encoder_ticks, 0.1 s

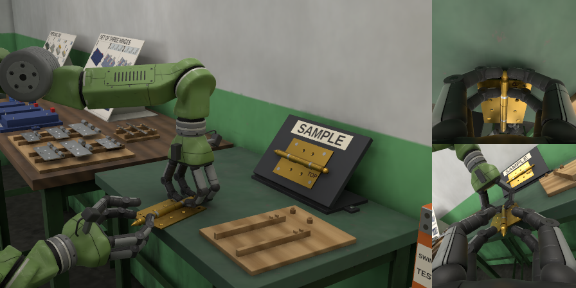R joints -41 -42 -1 103 28 48 73, 361 -99 22, 96 26 6, 26 -83 -50, 24, tips 18 -20 146, 18 20 146, -18 20 147, -18 -20 147. L joints -29 4 66 24 143 116 -82, 498 -45 0, -4 -1 -100, 29 -96 0, 5, tips 18 11 130, 18 -10 130, -18 -11 130, -18 12 130. Torso joints 728. Base. Camera 25 -913 415, 50 82 -28, 85 -53 0
1584,1575,2042,3215,2369,2591,2875,24,18,-20,146,18,20,146,-18,20,147,-18,-20,147,1714,2092,2794,2318,3672,3369,1109,5,18,11,130,18,-10,130,-18,-11,130,-18,12,130,728,0,0,2048

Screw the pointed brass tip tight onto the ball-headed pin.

1582,1571,2051,3208,2341,2588,2610,24,18,-21,146,18,20,147,-18,20,147,-18,-20,147,1714,2093,2795,2317,3672,3371,1108,0,18,0,124,18,10,113,-18,8,118,-18,-10,115,728,0,0,2048
